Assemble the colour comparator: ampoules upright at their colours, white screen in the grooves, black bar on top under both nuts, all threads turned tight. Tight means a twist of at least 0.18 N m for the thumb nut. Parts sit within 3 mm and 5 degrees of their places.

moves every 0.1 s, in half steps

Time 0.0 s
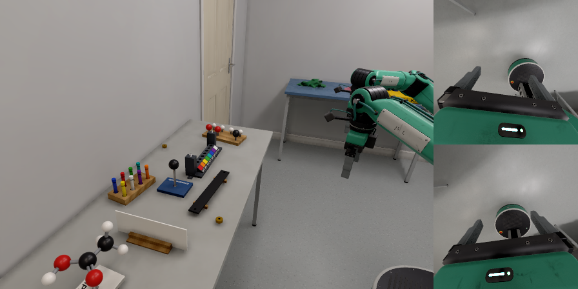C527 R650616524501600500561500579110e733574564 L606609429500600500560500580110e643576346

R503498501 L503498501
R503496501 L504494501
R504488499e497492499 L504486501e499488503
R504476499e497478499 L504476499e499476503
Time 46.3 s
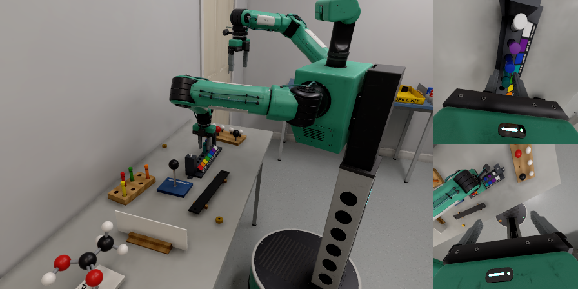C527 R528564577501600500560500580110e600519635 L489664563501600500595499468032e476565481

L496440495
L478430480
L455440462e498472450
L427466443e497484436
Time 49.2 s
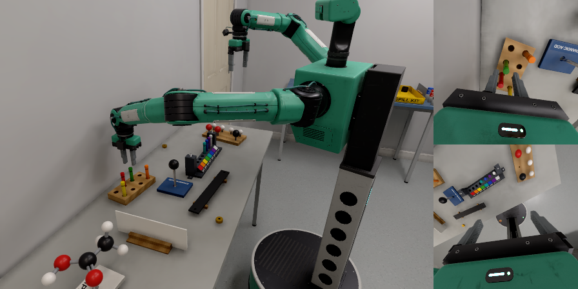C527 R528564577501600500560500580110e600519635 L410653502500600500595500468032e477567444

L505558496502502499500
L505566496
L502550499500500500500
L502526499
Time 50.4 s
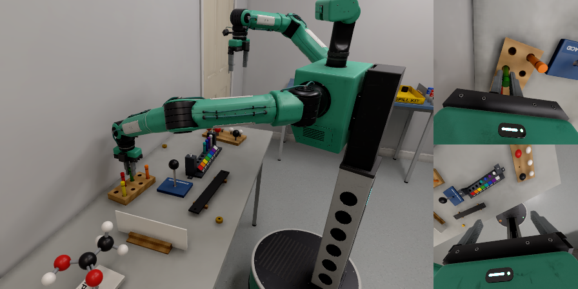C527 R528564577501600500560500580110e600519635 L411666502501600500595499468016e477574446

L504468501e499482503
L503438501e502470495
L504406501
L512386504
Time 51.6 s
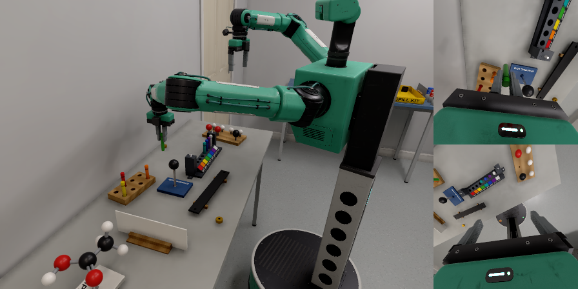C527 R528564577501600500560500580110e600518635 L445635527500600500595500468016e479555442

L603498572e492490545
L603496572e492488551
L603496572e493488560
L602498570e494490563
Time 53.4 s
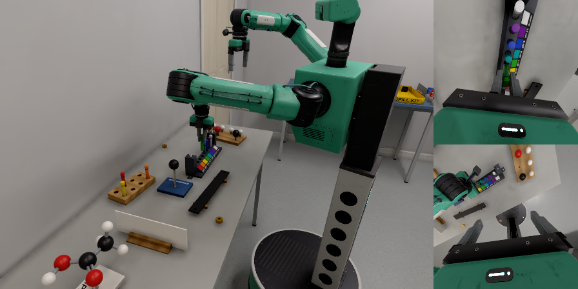C527 R528564577501600500560500580110e600519635 L486650556500600500595500468016e476558471

hold
hold
hold
L504514499
L506528498e499512509
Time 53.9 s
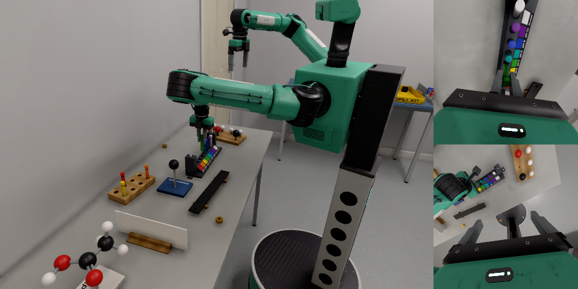C527 R528564577501600500560500580110e600519635 L486651556500600500595500468016e476558471

L503530497e499512509
L502522499
L502524499
L502526499
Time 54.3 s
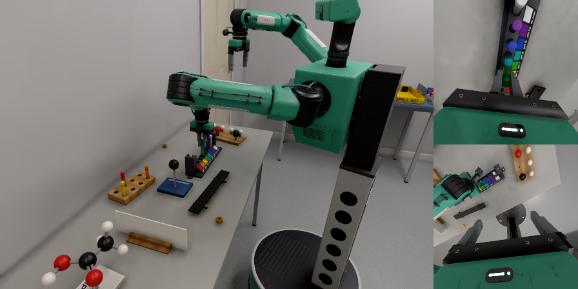C527 R528564577501600500560500580110e600519635 L486658555500600500595500468016e475561472

L502532499
L502534499
L502522499
hold
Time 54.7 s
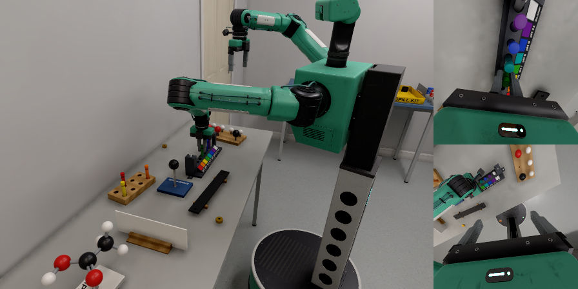C527 R528564577501600500560500580110e600519635 L486664555501600500595499468016e475565474

hold
L502498499500500500516
hold
hold
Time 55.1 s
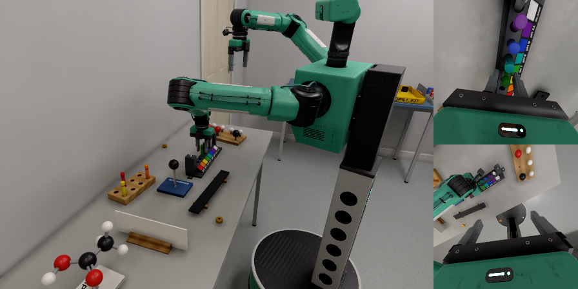C527 R528564577501600500560500580110e600519635 L486664555501600500595499468032e475565474

hold
L502494499
L502468499
L498440494e502470487
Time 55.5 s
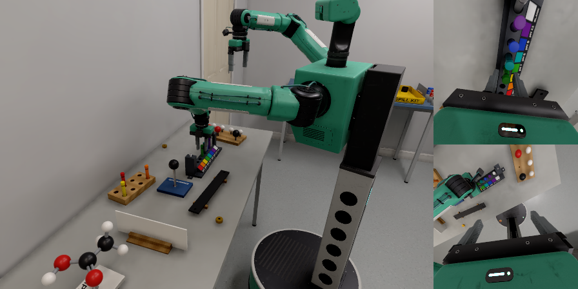C527 R528564577501600499560500580110e600519635 L486662555501600500595499468032e475564473

L482430479e502460463
L462438456e502470444
L439458432e502486421
L423478417e504500414
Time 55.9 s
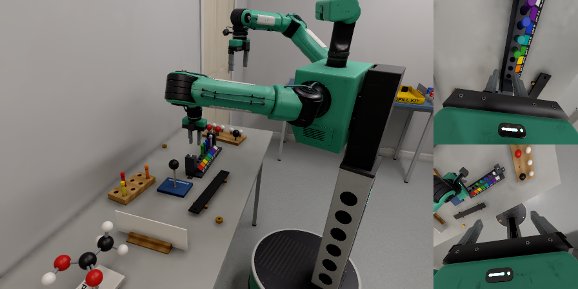C527 R528564577501600499560500580110e600519635 L476649544501600500595500468032e476557461

L414490409e508506413
L413496407e511504422
L413500407
L414500409
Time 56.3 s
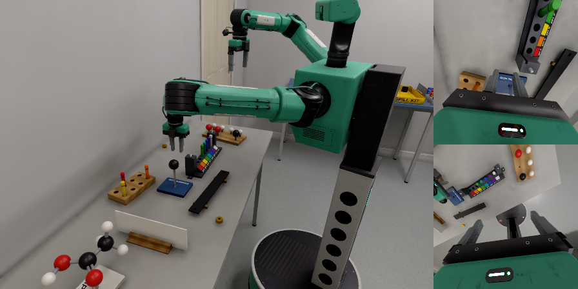C527 R528564577501600500560500580110e600519635 L456649524501600500595499468032e478558442

L416502408
L416504408e513512453
L414504409e512508462
L414502411e509510471
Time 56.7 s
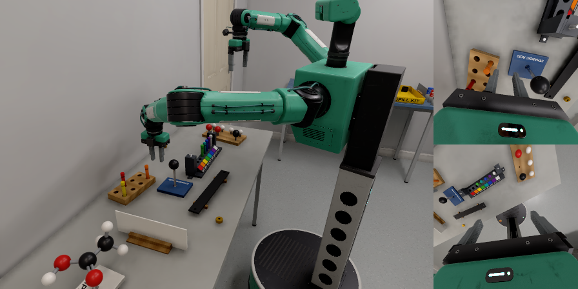C527 R528564577501600500560500580110e600519635 L437650504501600500595499468032e482561430

L416502410e507510478
L416504408
L416504408
L419504413
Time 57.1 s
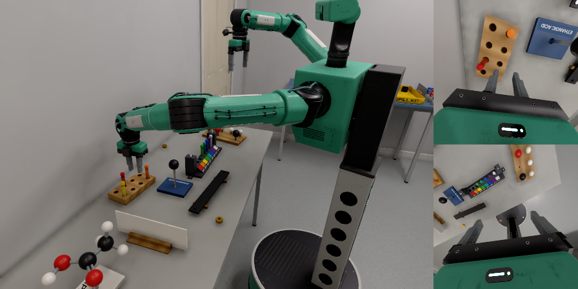C527 R528564577501600500560500580110e600519635 L419652484501600500595499468032e484564425

L434502432
L453500450e493504515
L478498474e494500513
hold
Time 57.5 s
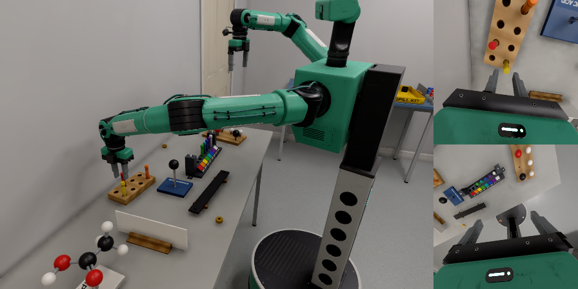C527 R528564577501600500560500580110e600518635 L410652475501600500595500468032e483566425

hold
hold
L503498501
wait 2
L503496503
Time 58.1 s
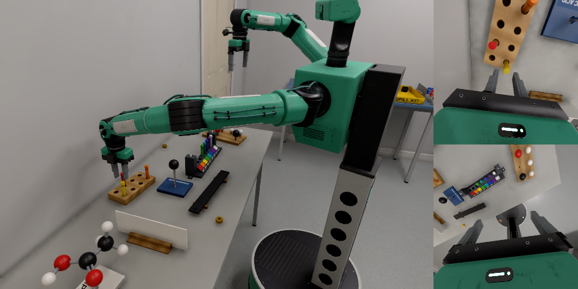C527 R528564577501600500560500580110e600518635 L410652475500600500595500468032e483566425

hold
hold
L504498501
hold
L504514499
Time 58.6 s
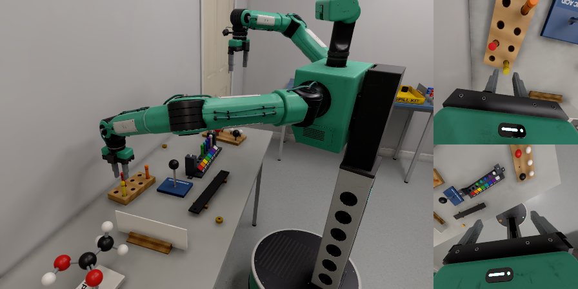C527 R528564577501600500560500580110e600518635 L410653476500600500595500468032e483566426

L505542496499500498500
L505560496
L503558497
L504538499
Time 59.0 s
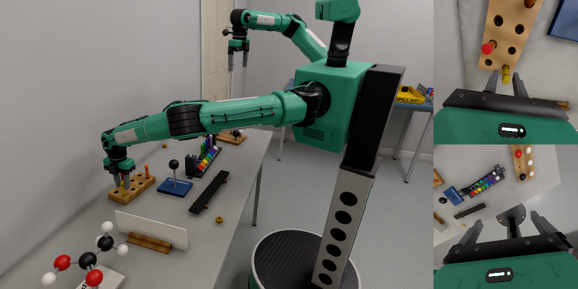C527 R528564577501600500560500580110e600518635 L410665475501600500595499468032e482571428

L504516501
hold
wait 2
L502496499
hold
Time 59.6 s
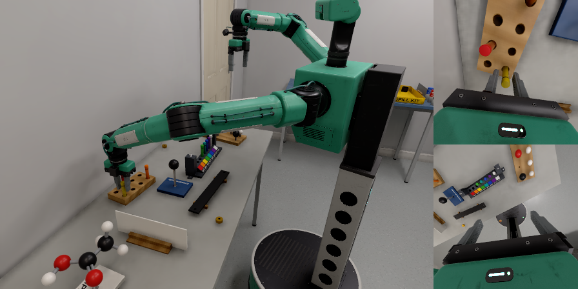C527 R528564577501600500560500580110e600518635 L410666475501600500595499468032e482572429

L502494499
hold
hold
hold
L504496499500500500480
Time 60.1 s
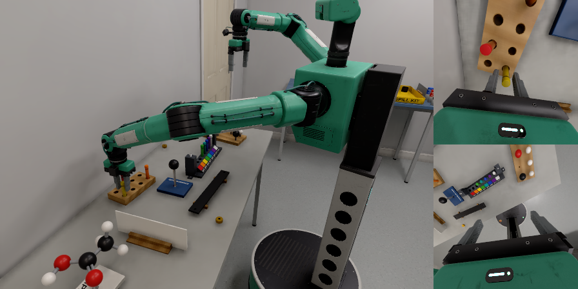C527 R528564577501600500560500580110e600518635 L410666475501600500595499468031e482572429

hold
hold
hold
L503482501
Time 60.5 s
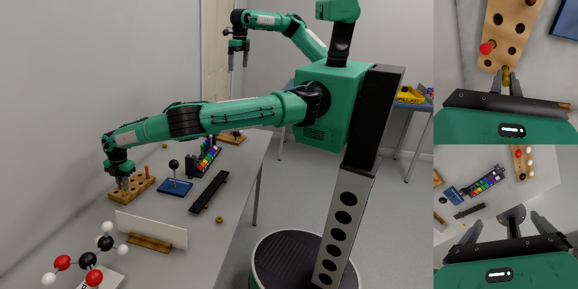C527 R528564577501600500560500580110e600518635 L410666475501600500595499468016e482572428

L503452501e502478499
L511424507
L524408519
L543416540
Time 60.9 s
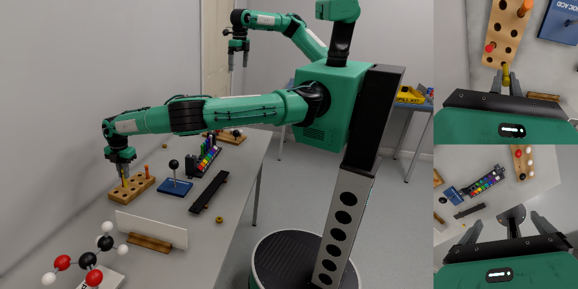C527 R528564577501600500560500580110e600518635 L413650478501600500595499468016e484566424

L567438566e506470494
L583456581e503476501
L589464586500500500500e499478509
L591470587
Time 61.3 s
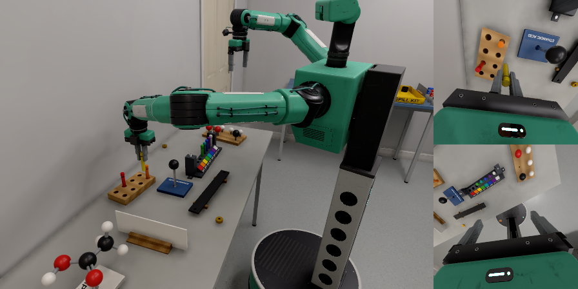C527 R528564577501600499560500580110e600519635 L430641495500600500595500468016e485560423

L592474589
L592476589
L592478589e484480546
L592480589e484474552
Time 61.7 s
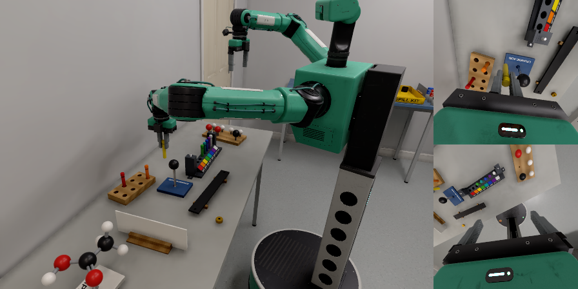C527 R528564577501600500560500580110e600519635 L449636514501600500595499468016e483557429

L592478589500500500500e483478561
L590482590e483482567
L590486590e483482574
L592494589e484484584
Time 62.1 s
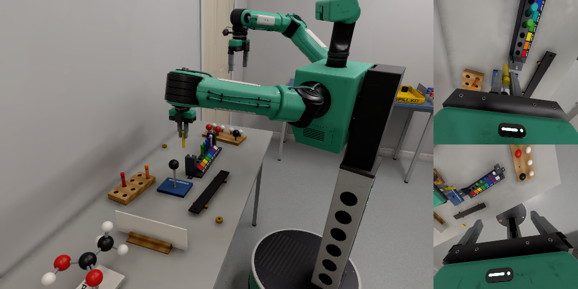C527 R528564577501600500560500580110e600519635 L468633533500600499595499468016e479552443

L591504587e486490589
L579526575e488502582
L556554553e489520567
L531570529e490534552
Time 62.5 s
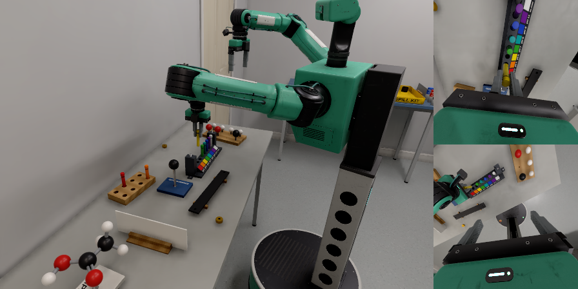C527 R528564577501600499560500580110e600519635 L483641547501600499595499468016e477552459

L513568513e492534532
L505548502
L502522499
L502502499
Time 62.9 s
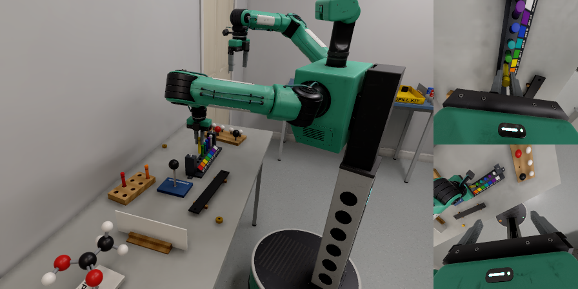C527 R528564577501600500560500580110e600518635 L483650548501600500595499468016e476557463

hold
hold
L503512497
L504526494
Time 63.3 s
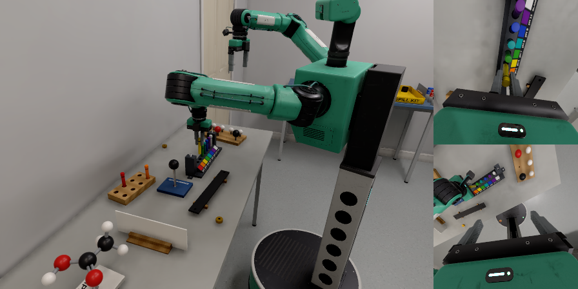C527 R528564577501600500560500580110e600518635 L484652548501600500595499468016e476557463

L504530494501500502500
L503526497
L502524499
L503526501
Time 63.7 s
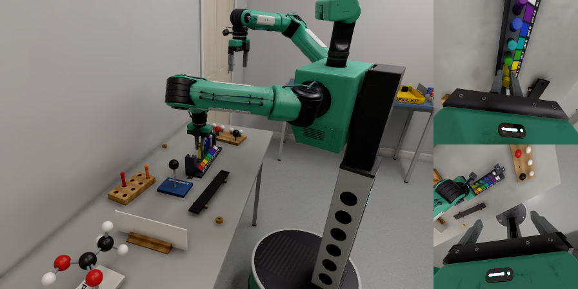C527 R528564577501600500560500580110e600518635 L483658547500600500595500468016e475561464

L503532501e498518513
L502534499e499516515
L502520499
L502506499
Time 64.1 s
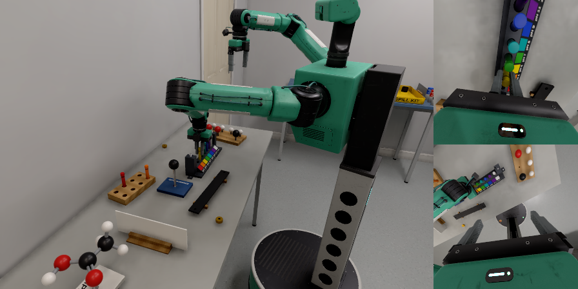C527 R528564577501600500560500580110e600519635 L484664547500600500595500468016e475563466

hold
hold
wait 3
L503500501
hold
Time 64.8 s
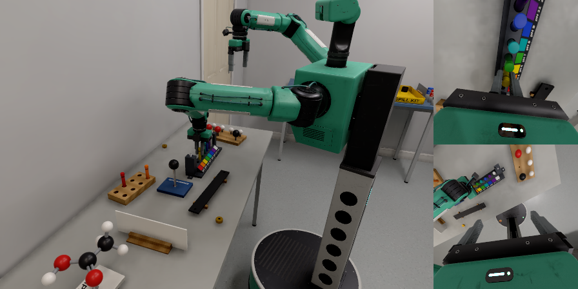C527 R528564577501600500560500580110e600519635 L484664547500600500595500468016e475564466

hold
hold
L502500499500500500516
hold
hold
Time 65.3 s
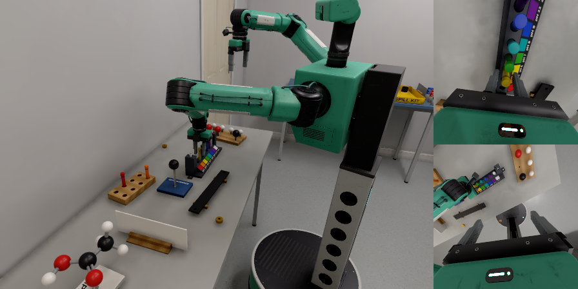C527 R528564577501600500560500580110e600519635 L484664547500600500595500468032e475564466

hold
L504480499
L501452497
L488434489
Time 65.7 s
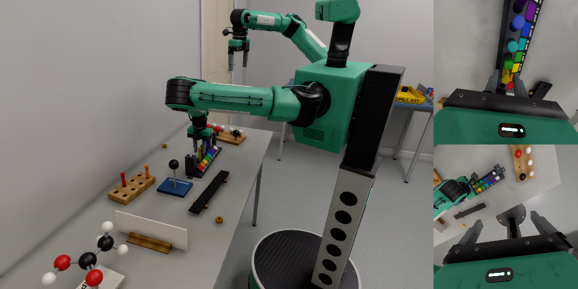C527 R528564577501600500560500580110e600519635 L483660547500600500595500468032e475562465

L466434476e505468458
L440450455e506478449
L415474438e506494439
L401492428e506510439
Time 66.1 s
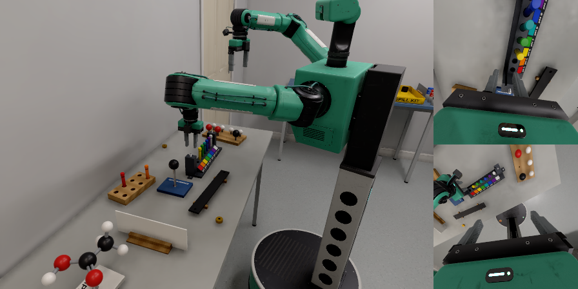C527 R528564577501600499560500580110e600519635 L471650538500600500595500468032e477557453

L397500428e506516445
L397502428e507514453
L399502427e507512464
L399504427e505518471
